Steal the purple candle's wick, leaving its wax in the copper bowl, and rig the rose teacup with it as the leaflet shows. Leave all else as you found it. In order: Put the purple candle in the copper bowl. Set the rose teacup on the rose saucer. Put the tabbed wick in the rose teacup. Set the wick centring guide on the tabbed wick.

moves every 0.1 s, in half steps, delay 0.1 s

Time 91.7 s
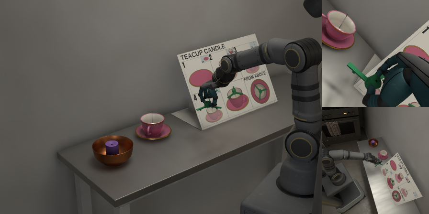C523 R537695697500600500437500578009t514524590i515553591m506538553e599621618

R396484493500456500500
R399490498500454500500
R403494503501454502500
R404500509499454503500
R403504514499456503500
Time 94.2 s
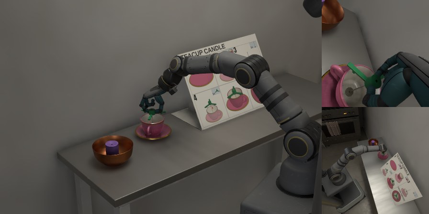C523 R488705701500600500403500525009t514524590i515553591m506538552e568642641

R500520500
hold
R500502500
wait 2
R501500502t500505498i501493497
Rt500502499i500498499
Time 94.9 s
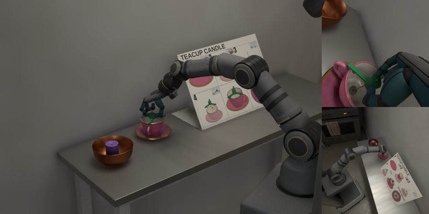C523 R488708701500600500403500525009t514524590i515553591m506538552e567642642

Rt500499500i500501500
R500498500t500498500
R500480500t500497500i500502500
R502458499t500497500i500502500
R506428498t499494500i499506499m500500502
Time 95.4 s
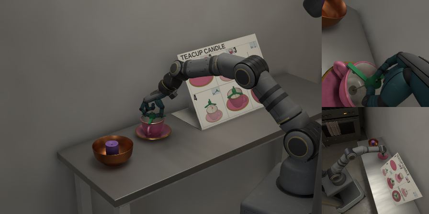C523 R488708701500600500403500525012t514522590i515555592m506538552e567642642

R514410492t499490501i499511500m500499505
R532404478t499487504i498515503m500498506
R553414462t499485509i499517510m500499506e544442450
R569428448t500485512i500518513m500500505
R576440443t502483508i501513509
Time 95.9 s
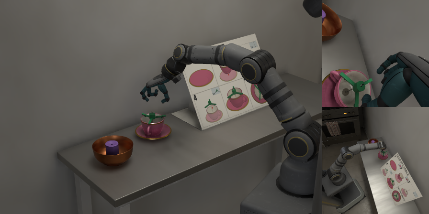C523 R493690698499600501403499525034t513507595i513572596m506536559e573635637

R567454449t501488504i500507503
R554466459t500493500i500505499
R533482475m500500501
Rt499499500
R504498498
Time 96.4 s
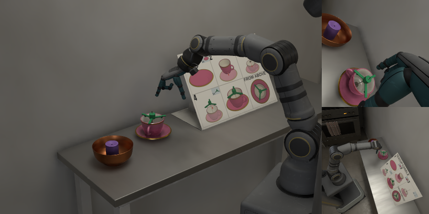C523 R506681687499600501403499526059t514490603i513588604m506536562e585625626

hold
hold
hold
hold
hold
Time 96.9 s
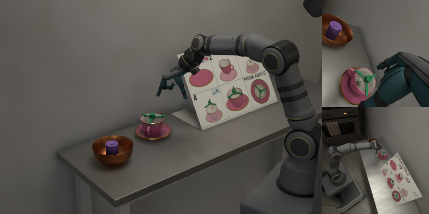C523 R506681687500600500403500525060t513489603i513588604m506536562e585625626

hold
hold
hold
hold
